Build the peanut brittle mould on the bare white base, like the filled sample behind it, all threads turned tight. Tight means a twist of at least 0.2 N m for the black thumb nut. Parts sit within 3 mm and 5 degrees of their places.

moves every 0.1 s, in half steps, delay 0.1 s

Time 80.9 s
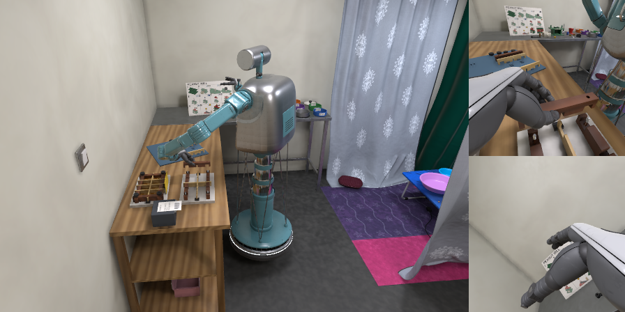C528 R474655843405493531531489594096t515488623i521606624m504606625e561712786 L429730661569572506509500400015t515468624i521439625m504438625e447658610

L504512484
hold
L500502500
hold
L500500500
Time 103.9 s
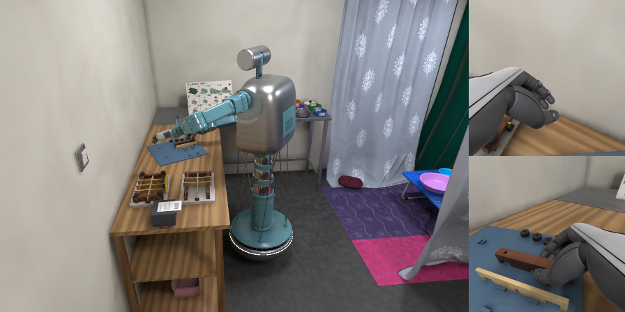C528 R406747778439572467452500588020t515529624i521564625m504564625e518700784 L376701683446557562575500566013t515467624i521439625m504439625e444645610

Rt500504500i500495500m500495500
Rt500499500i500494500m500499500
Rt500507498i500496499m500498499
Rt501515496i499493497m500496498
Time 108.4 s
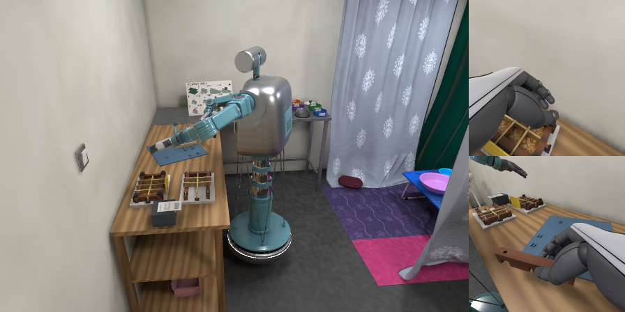C528 R442726775537572442416501447014t515532624i522561625m504561625e515676820 L379701646436557551562500578013t515467624i521439625m504439625e457645589

B498523568
B498525572
B498526576
B498527579
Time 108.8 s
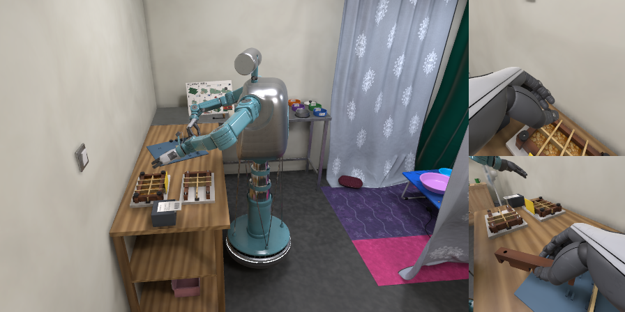C528 R425726744549572451429501430014t515532624i522561625m504561625e488676804 L391701605427557537545500589013t515467624i521439625m504439625e479645566

B498528581
B498529582
B498529582
B498529582
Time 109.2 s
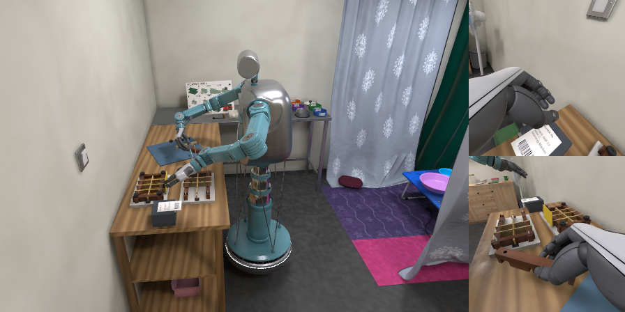C528 R415726704559572465448501415014t515532624i522561625m504561625e462676778 L416701561420557518522500598013t515467624i521439625m504439625e510645544

B498528581
B498528579
B498527576
B498525572
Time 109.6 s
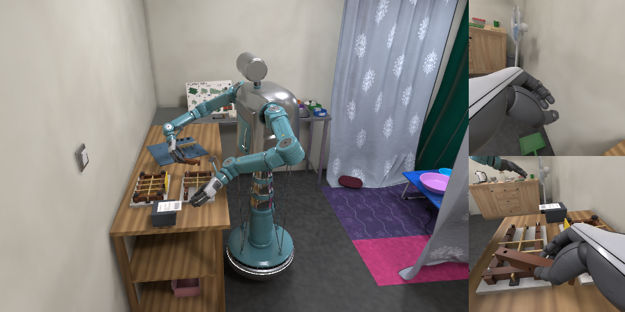C528 R415726663566572480470501405014t515532624i522561625m504561625e442676745 L450701524418557498497500600013t515467624i521439625m504439625e546645531

B499523567
B499522562
Rt501519494 B499520557
B499518551
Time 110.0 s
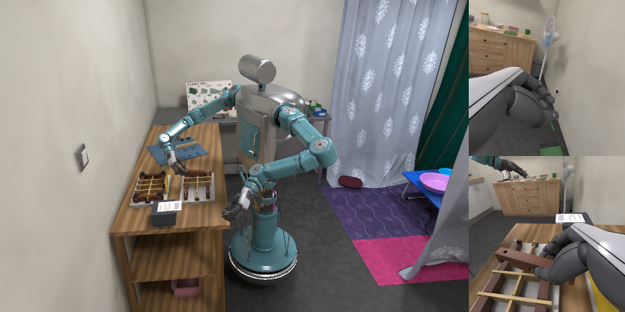C528 R422726630569572494490501401014t515532624i522561625m504561625e432676715 L484701501420557482477500597013t515467624i521439625m504439625e578645527

B499515544
B500513536
B500510529
B500507521
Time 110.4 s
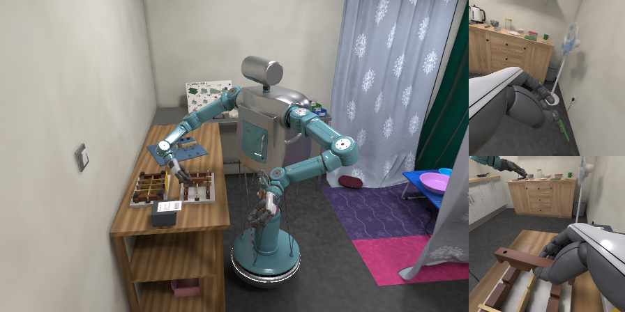C528 R430726612569572502501501400014t515531624i522561625m504561625e429676694 L506701491423557473466500594013t515467624i521439625m504439625e600645528

R500500500 B500504513
hold
hold
hold
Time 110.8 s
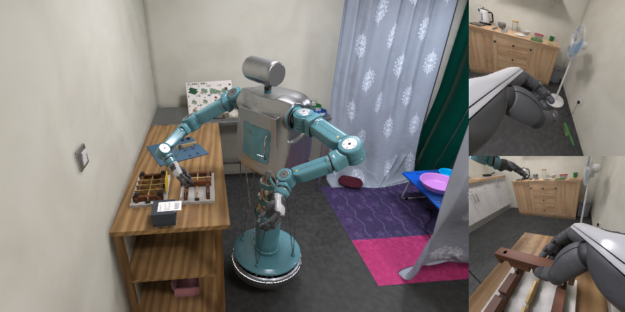C528 R433726605569572505506501400014t515531624i522561625m504561625e429676688 L515701488424557469462500593013t515467624i521439625m504439625e607645529

hold
hold
Rt503519494m501492497
hold
hold
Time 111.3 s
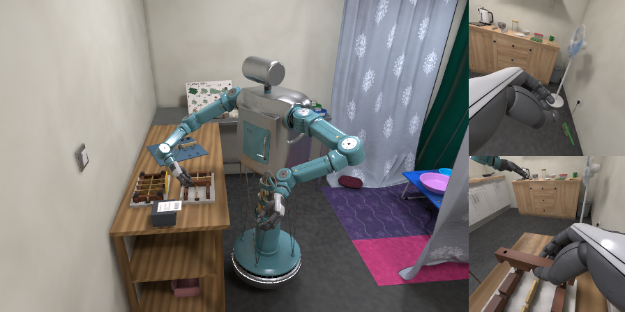C528 R433726605569572504506501400014t516531624i522561625m504561625e429676688 L514701488424557469462500593013t515467624i521439625m504439625e606645529

Rt501519494
Rt500520493
hold
hold
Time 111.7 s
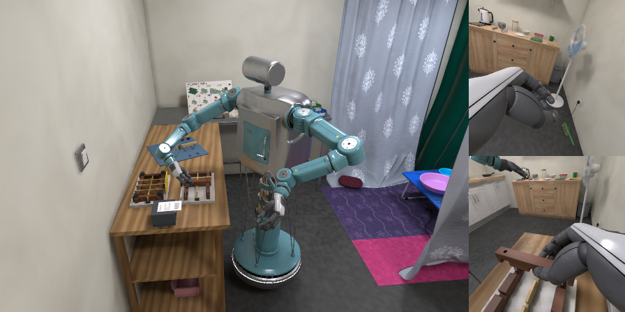C528 R433726605569572504506501400014t516531624i522561625m504561625e429676688 L514701488424557469462500593013t515467624i521439625m504439625e606645529

hold
hold
R501510496
R502522492
R503536486498498501500
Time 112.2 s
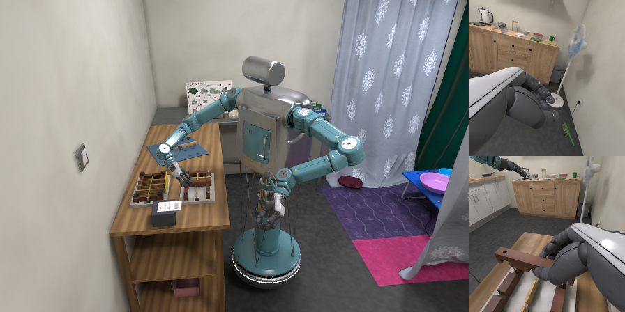C528 R433728605569572504506501400014t515531624i522561625m504561625e429676687 L514701488424557469462500593013t515467624i521439625m504439625e606645529

R504540483
R503534486498498501500
R502524490
R501512496
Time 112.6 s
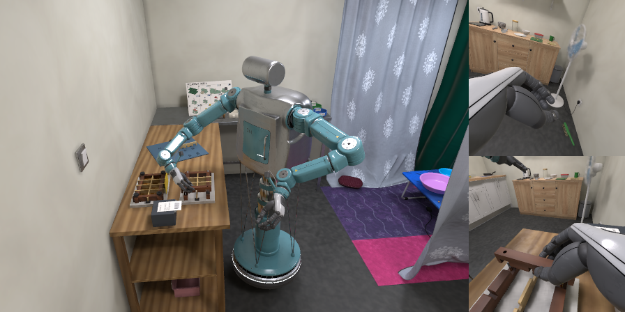C528 R433735602568573504507499400014t515531624i522561625m504561625e431680682 L514701488424557469462500593013t515467624i521439625m504439625e606645529

hold
R500500500
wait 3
R498502500498500500500
R498504500
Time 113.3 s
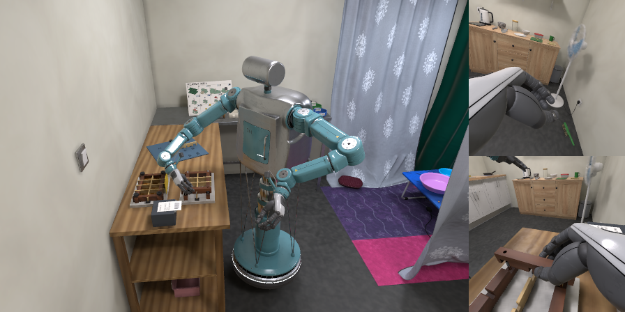C528 R433736602568573504507499400014t515531624i522561625m504561625e432680681 L514701488424557469462500593013t515467624i521439625m504439625e606645529

R500508500
R500510500
R500510500
R500510500
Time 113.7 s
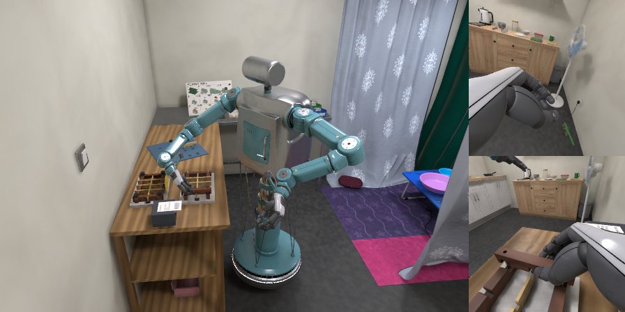C528 R433738602568573503507498400014t515531624i522561625m504561625e432681680 L514701488424557469462500593013t515467624i521439625m504439625e606645529

R500510500
R500512500
R500500500
hold
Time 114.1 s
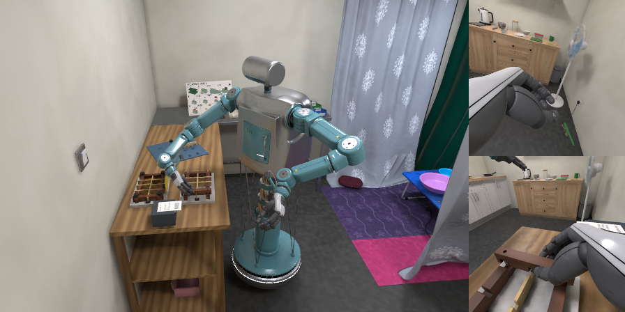C528 R433739601568573503507498400014t517532624i522561625m504561625e433682679 L515701488424557469462500593013t515467624i521439625m504439625e606645529

hold
hold
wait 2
R500500502
R502500500
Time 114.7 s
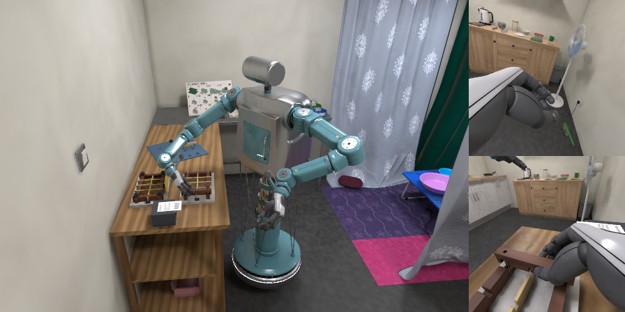C528 R433738602568573503507498400014t516532624i522561625m504561625e433681680 L514701488424557469462500593013t515467624i521439625m504439625e606645529

R502500500
hold
R500500502
R498502501
hold
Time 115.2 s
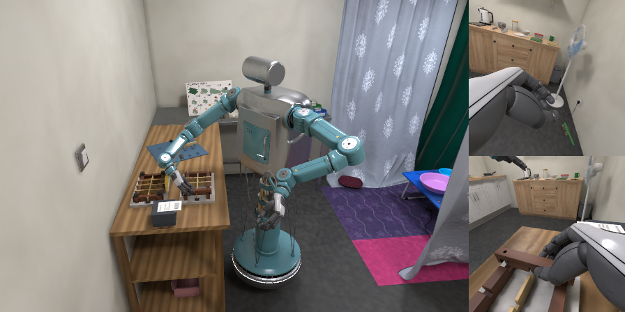C528 R433738602568573503507498400014t516532624i522561625m504561626e433681680 L514701488424557469462500593013t515467624i521439625m504439625e606645529

R499502498
hold
R501502496
R500504498
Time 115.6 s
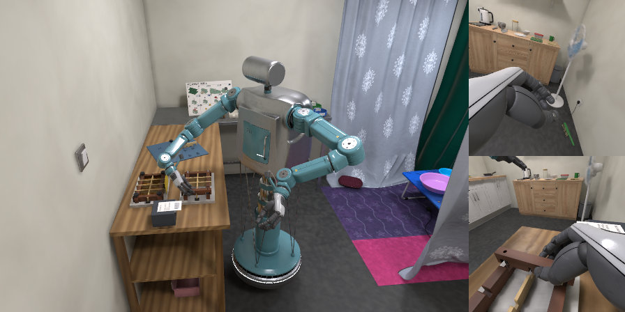C528 R433738602568573503507498400014t516532624i522561625m504561625e433681680 L514701488424557469462500593013t515467624i521439625m504439625e606645529

hold
R500506502
R501510502
R501514502
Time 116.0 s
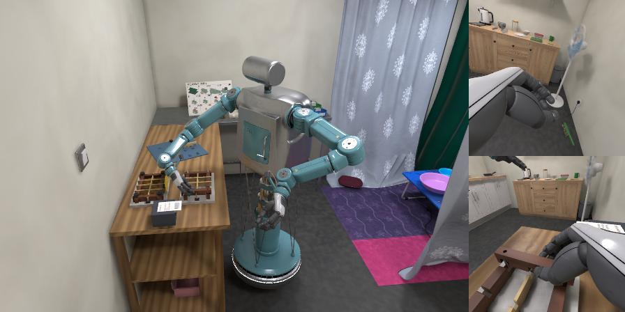C528 R433739601568573503507498400014t516532624i522561625m504561625e433682679 L515701488424557469462500593013t515467624i521439625m504439625e606645529

R500500500
hold
hold
hold
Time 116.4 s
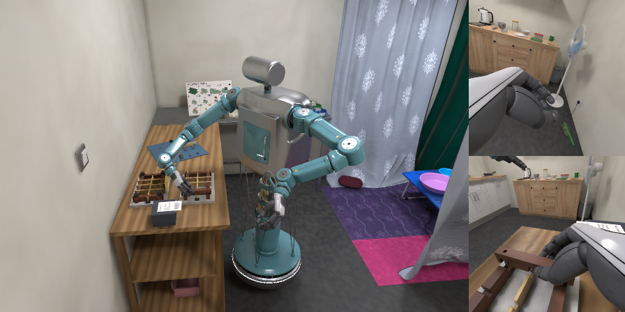C528 R433739601568573504507498400014t516532624i522561625m504561626e433682679 L514701488424557469462500593013t515467624i521439625m504439625e606645529

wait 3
R502500500496500501500
R504500501494500500500
R503500503494500500500
R501502502
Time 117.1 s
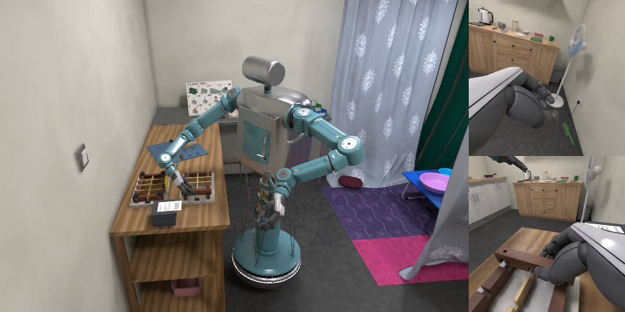C528 R433738602568573501507496400014t516532624i522561625m504561626e433682680 L514701488424557469462500593013t515467624i521439625m504439625e606645529

R500502502
R496502501
R496504499
R497504495
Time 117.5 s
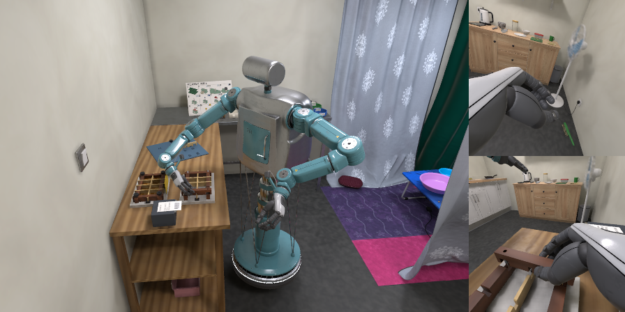C528 R433739602568573501507495400014t516532624i522561625m504561626e433682681 L514701488424557469462500593013t515467624i521439625m504439625e606645529

R501504496
R503504497
hold
R501506502
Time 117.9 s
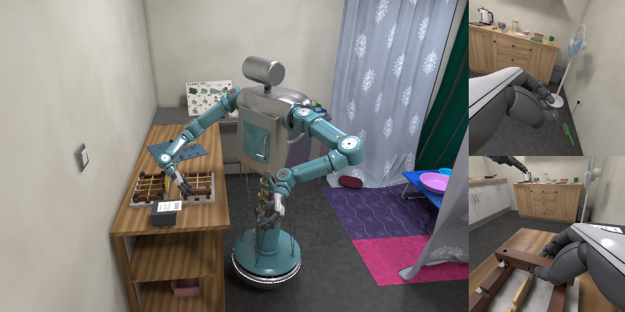C528 R433739601568573501507495400014t516532624i522561625m504561626e433682680 L514701488424557469462500593013t515467624i521439625m504439625e606645529

R501508502
R501512502
R501516502
R500500500
R501498502
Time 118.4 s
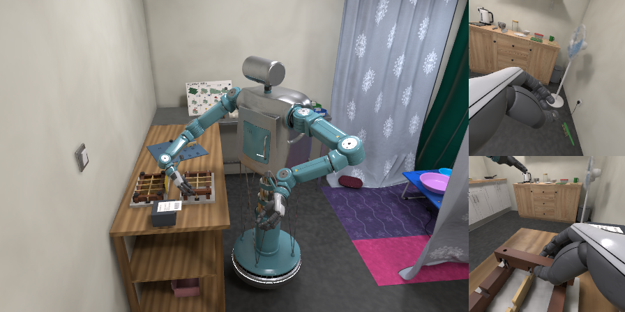C528 R433739601568573500507494400014t517532624i522562625m504561625e434683680 L515701488424557469462500593013t515467624i521439625m504439625e606645529

hold
hold
R500500500
hold
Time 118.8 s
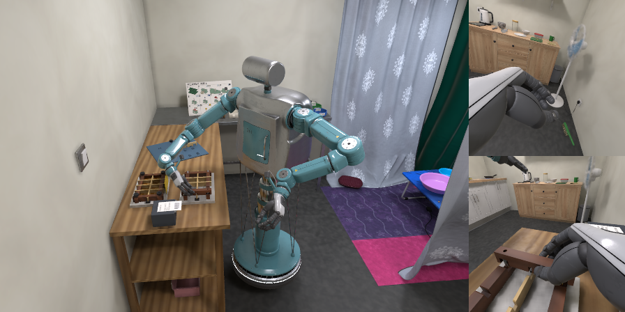C528 R433739601568573501507495400014t516532624i522562625m504561626e433683680 L514701488424557469462500593013t515467624i521439625m504439625e606645529

R500500500
R500496500
R500492502
R500490500
R500490500
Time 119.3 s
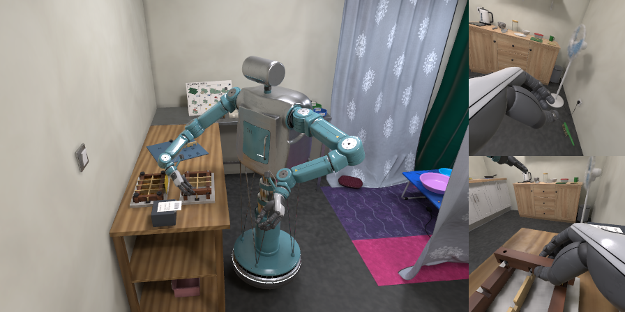C528 R433738602568573501507495400014t516532624i522562625m504561626e433682681 L514701488424557469462500593013t515467624i521439625m504439625e606645529

hold
hold
hold
R500500502499500498500
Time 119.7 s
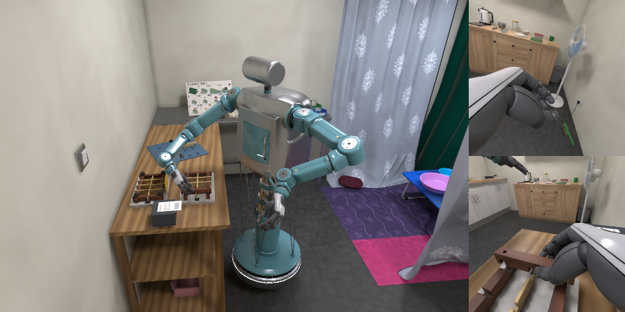C528 R433737602568573501507495400014t516532624i522562625m504561626e433682682 L514701488424557469462500593013t515467624i521439625m504439625e606645529

R500498506495500497500
R500498508495500497500
R498498508497502497500
hold
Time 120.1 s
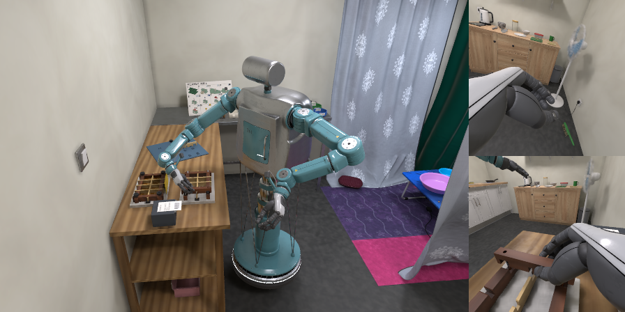C528 R433737602569572499507492401014t516532624i522562625m504561626e433683683 L514701488424557469462500593013t515467624i521439625m504439625e606645529

R500500502
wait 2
R500502500
R502504500
R502506500
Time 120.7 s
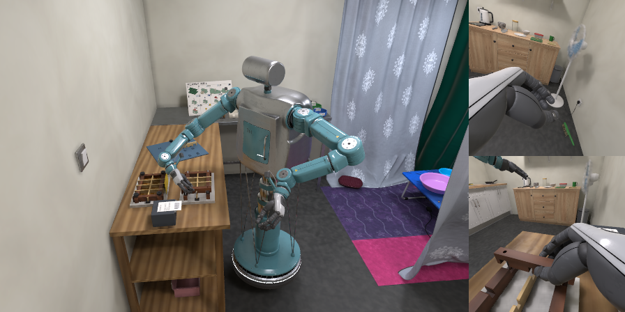C528 R433737603570572498506491401014t516532624i522562625m504561626e433683683 L514701488424557469462500593013t515467624i521439625m504439625e606645529

R502508500
R501506502
R499504504
hold
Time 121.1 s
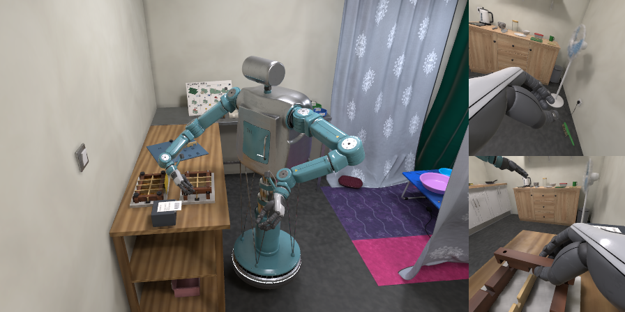C528 R434738603570572498506491401014t516532624i522562625m504561626e434683683 L514701488424557469462500593013t515467624i521439625m504439625e606645529

R496500501
R497500497
R497500495
R501502494
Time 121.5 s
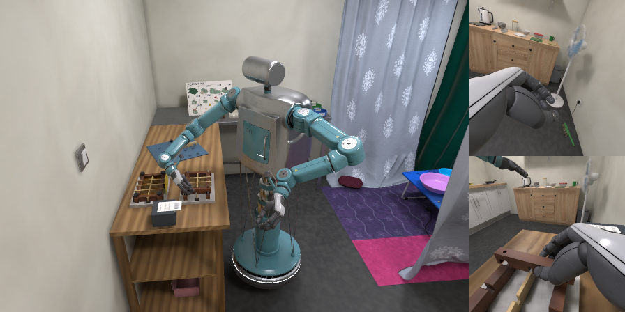C528 R433738603570572498506491401014t516532624i522562625m504561626e434683683 L514701488424557469462500593013t515467624i521439625m504439625e606645529

R503502497
R504502499
R503500503
R503500505
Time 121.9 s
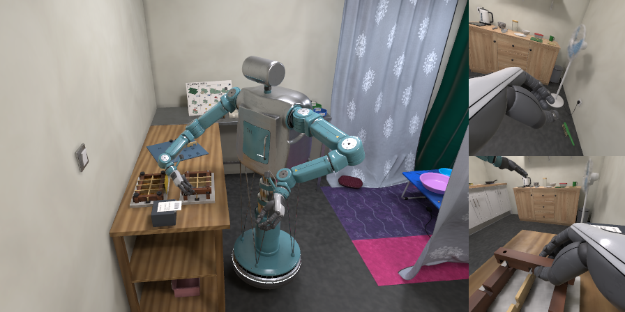C528 R433738603570572498506491401014t516532624i522561625m504561626e434684682 L514701488424557469462500593013t515467624i521439625m504439625e606645529

R500502506
R497502503
R494502500
R495500497
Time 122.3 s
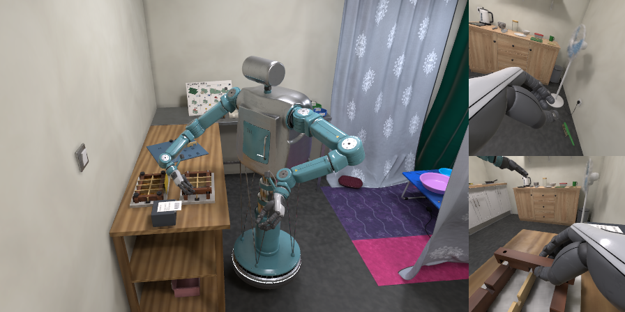C528 R433739604570572498506491401014t516532624i522562625m504561626e434684683 L514701488424557469462500593013t515467624i521439625m504439625e606645529

R497500495
R499500496
R503500497
R502500499
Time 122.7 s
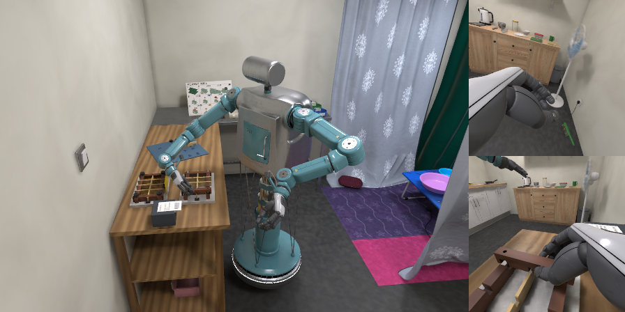C528 R433739603570572498506492401014t516532624i522561625m504561626e434684682 L514701488424557469462500593013t515467624i521439625m504439625e606645529

R501502502
R500504502
R500506502
R500508500
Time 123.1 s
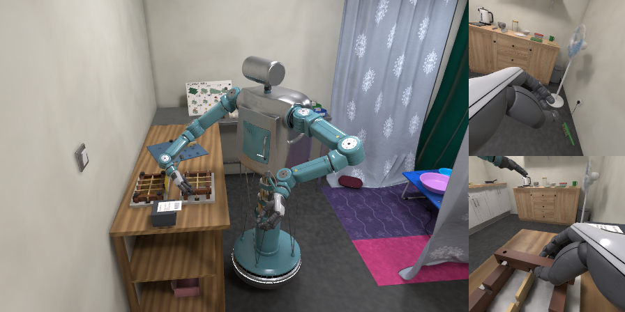C528 R433739603570572498506492401014t516532624i522561625m504561626e434684682 L514701488424557469462500593013t515467624i521439625m504439625e606645529

R500510500
R500510500
R500510500
R500510500
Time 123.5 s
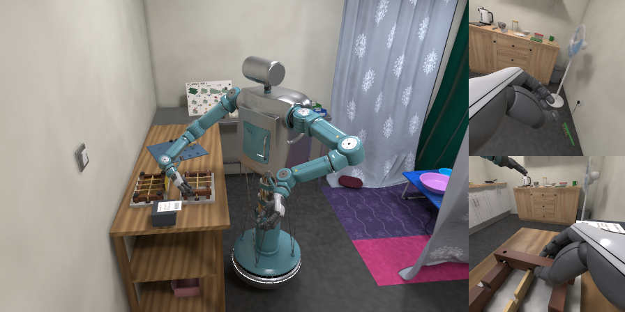C528 R433741603570572498506491401014t516532624i522561625m504561626e435685681 L514701488424557469462500593013t515467624i521439625m504439625e606645529

R500510500
R500512500
R500510500
R500510500
